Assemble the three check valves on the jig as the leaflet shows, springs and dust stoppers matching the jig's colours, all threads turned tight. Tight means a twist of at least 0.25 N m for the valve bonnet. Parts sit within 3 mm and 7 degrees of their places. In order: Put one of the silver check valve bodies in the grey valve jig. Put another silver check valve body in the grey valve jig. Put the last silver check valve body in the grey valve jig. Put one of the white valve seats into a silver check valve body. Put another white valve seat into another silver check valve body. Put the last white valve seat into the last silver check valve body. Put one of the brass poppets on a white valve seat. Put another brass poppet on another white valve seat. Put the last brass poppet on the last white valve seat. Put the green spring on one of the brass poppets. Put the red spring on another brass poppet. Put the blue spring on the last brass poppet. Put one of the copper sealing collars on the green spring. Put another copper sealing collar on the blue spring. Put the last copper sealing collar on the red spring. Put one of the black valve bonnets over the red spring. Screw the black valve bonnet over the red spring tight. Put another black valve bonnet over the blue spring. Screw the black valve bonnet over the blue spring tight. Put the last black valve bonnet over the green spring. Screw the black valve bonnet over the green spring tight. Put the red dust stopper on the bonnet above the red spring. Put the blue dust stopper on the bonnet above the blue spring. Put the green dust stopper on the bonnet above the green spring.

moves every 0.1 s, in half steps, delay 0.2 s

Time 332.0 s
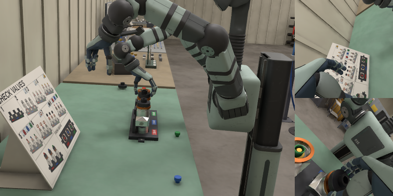C517 R503598603501600500600499491051t513508604i518571605m503572605r490572602e538530640 L468554513500600500576500435066t513500605i520421606m505422606r492466555e549526498

Rt500502500i500499500m500499500r500496500
Rt500507500i499497500m500498500
Rt500511499i499495500m500496500
Rt500511499i500494500
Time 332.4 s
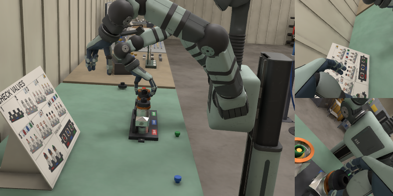C517 R503598603501600500600499491048t513510605i518569606m503571605r490566602e538530640 L468554513500600500576500435066t513500605i520421606m505422606r492466555e549526498

R504500502499524502500t500511498i500493499m500495499r500498500
R504502500499566502500i500492499
R504504500500594500500t501511499
R504504502500602500500
R503504499500604500500e515522609
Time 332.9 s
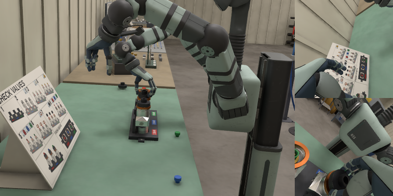C517 R503598603500600500595500469046t513511604i518568605m503570605r490565602e538530647 L468554513500600500576500435066t513500605i520421606m505422606r492466555e549526498

R502502496500606500500
R501502498500604500500
R499504497499604502500i499494500r500498500
R499504497501604503500
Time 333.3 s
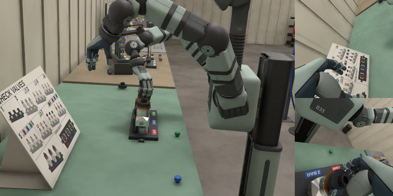C517 R504598603501600500545500411046t514511604i518568605m503570605r490564602e542534670 L468554513500600500576500435066t513500605i520421606m505422606r492466555e549526498

R499502497502604501500
R497502497500606500500
R496502498499606502500e521466472
R496502498501604503500t498513498i499494499r500501500
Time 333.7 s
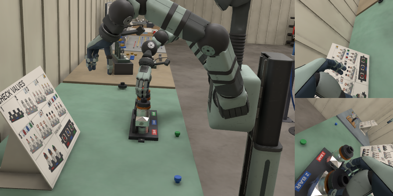C517 R504598602501600500468501405046t514511605i518568606m503570605r489563602e551533680 L468554513500600500576500435066t513500605i520421606m505422606r492466555e549526498

R496502498501604503500
R497502501501606503500
R497502501502604501500m501497500r500499500
R497502503502604501500
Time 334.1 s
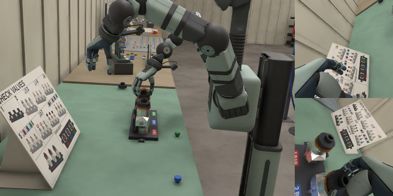C517 R503598601501600500410501456046t513510604i518567605m503569605r489563602e555523669 L468554513500600500576500435066t513500605i520421606m505422606r492466555e549526498

R497502503501606503500e497492369
R498500504501606503500t502513499i499495500
R500502504500606500500
R500502504500582500500t501507500i500498500m500498500
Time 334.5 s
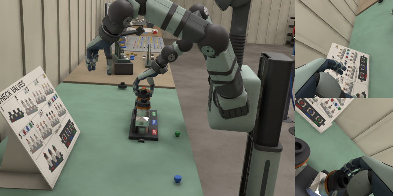C517 R502599601501600500406501533046t511510604i518567605m504569605r489563602e557517641 L468554513500600500576500435066t513500605i520421606m505422606r492466555e549526499

R503502503502540501500t499500500i500499500m500499500r500499500e500510450
Rt500499500i500501500m500501500r500501500
hold
Rt501500500i500502500m500502500r500502500
